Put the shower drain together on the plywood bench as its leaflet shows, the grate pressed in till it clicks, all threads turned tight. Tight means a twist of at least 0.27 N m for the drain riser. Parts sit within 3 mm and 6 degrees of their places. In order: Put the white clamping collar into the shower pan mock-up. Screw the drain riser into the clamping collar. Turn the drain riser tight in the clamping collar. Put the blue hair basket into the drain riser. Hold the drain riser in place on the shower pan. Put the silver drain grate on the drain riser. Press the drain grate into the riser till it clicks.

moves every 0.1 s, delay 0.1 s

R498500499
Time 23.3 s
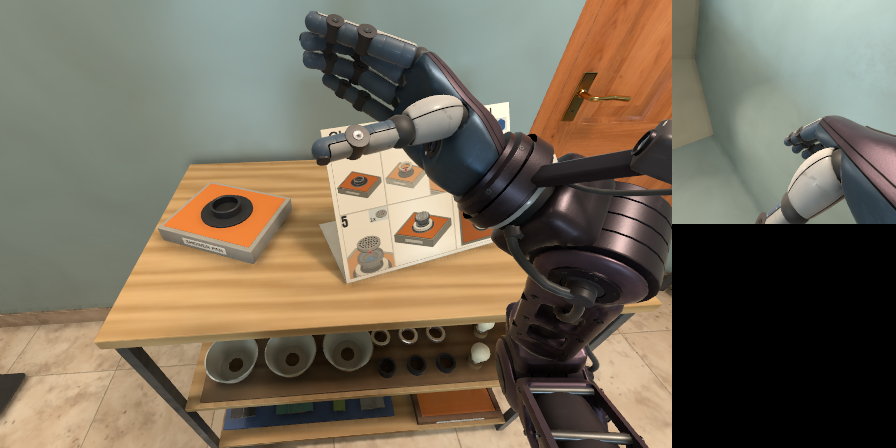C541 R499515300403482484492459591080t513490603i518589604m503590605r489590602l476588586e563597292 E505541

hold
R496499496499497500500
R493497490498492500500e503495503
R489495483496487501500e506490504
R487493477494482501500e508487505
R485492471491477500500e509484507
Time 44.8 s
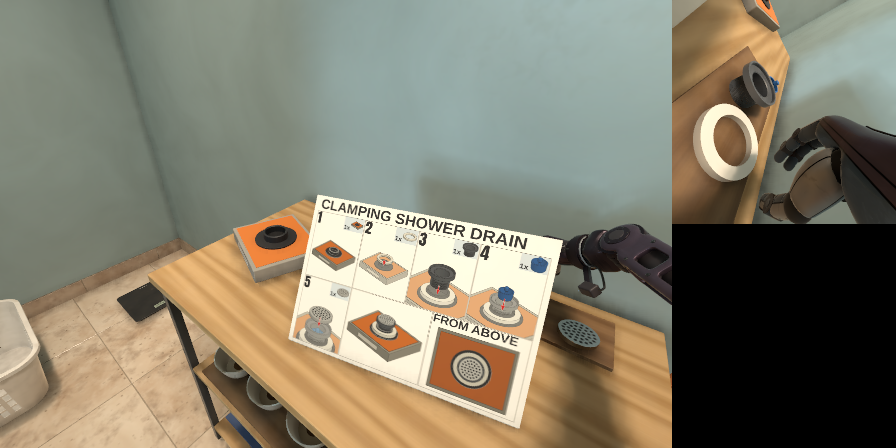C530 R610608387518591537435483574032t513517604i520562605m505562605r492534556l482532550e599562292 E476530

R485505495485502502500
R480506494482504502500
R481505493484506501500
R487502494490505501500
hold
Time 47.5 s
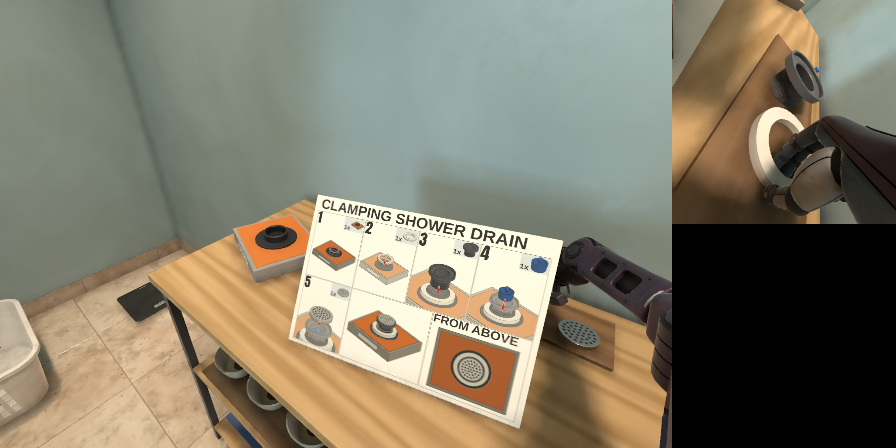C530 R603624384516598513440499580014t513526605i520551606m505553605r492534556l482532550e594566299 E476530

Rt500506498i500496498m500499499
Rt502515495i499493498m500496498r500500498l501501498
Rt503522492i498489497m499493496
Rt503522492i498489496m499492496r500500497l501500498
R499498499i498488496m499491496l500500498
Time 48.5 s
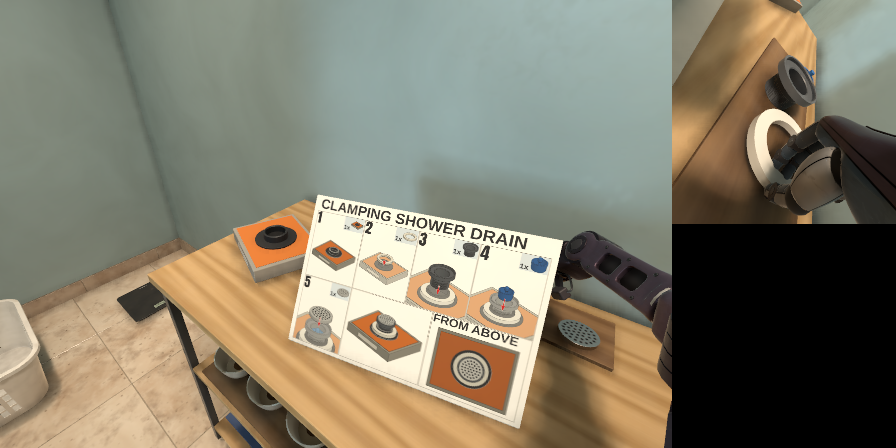C530 R603620384517598513440500580010t513527604i521549606m505551605r492534551l482533546e594565298 E476530

R499490499
hold
Rr500501498l500501499
hold
R499496499
R501485500500499500500
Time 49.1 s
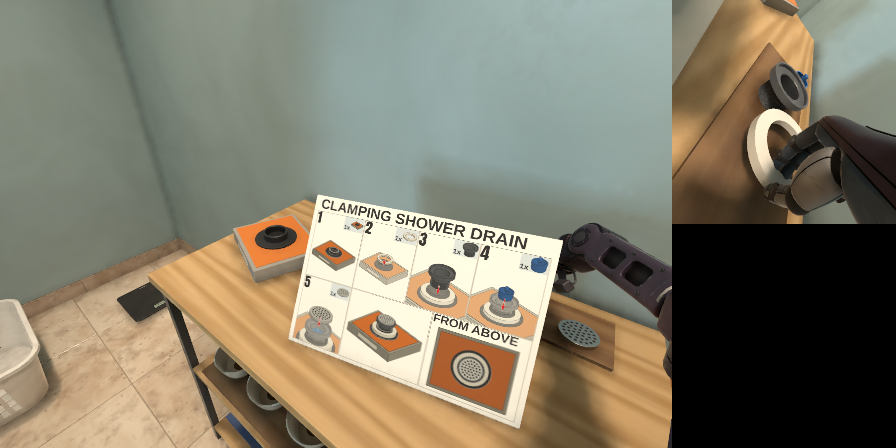C530 R603617384517598513440500580010t513527604i520549606m505551605r492534548l482535543e595563297 E476530

R503471502500499501500
R507458504501498502500r500501499l500500499
R509449504503498503500
R508445501505499504500
R506444497507500504500
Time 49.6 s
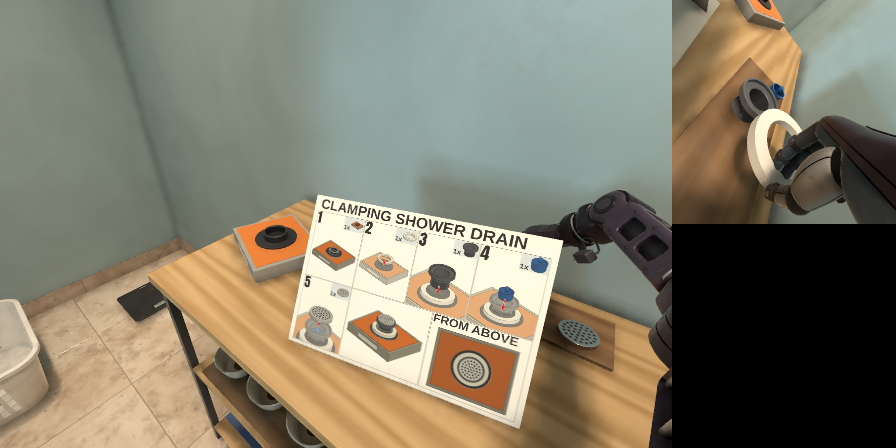C530 R606600385513598516438496579010t513527604i520549606m505551605r492535547l481535543e593560300 E476530

R502444491509502504500
R497445485510504504500
R492447480510505505500
R489450477509504505500
R490457480506502505500
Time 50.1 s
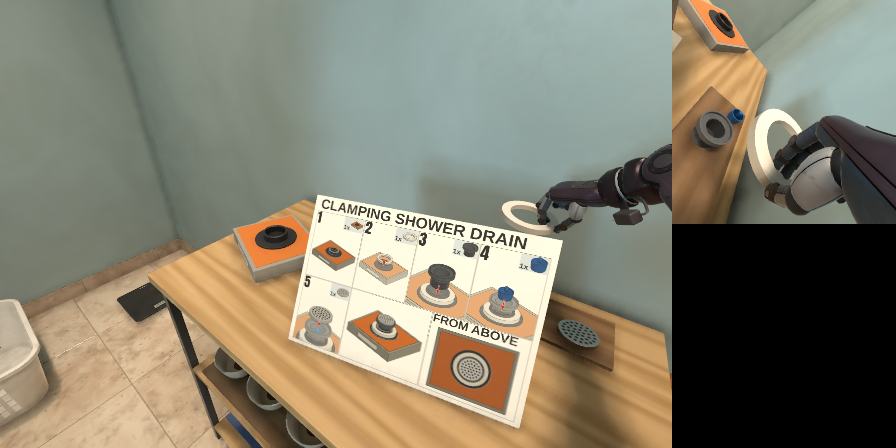C530 R605572380507595530444479580010t513527604i520549606m505551605r492535547l481535542e600556291 E476530

R492465486504500504500
R495479493
R497492497501500501500
Rt504522491r500501500
hold
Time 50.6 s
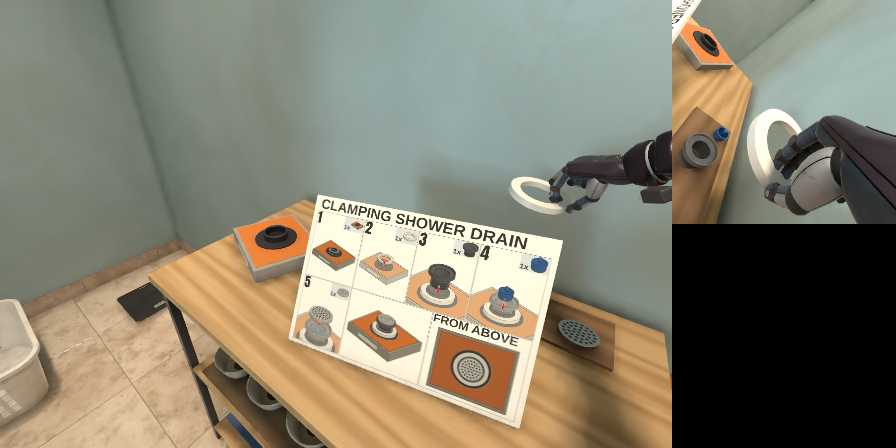C530 R603561375503594535445472579010t513527604i520549606m505551605r492535547l481535542e603555285 E476530

R499499500
hold
hold
E491500
E467500
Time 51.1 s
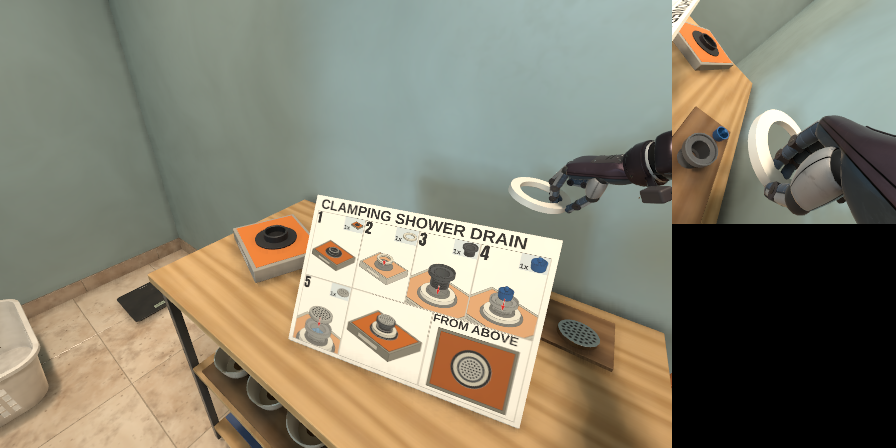C530 R603561376503594535445472579010t513528604i520550606m505551605r492536547l481535542e603555286 E476530

Rt504520492i498487495 E434499
E402499
E384498
E385498
E407499
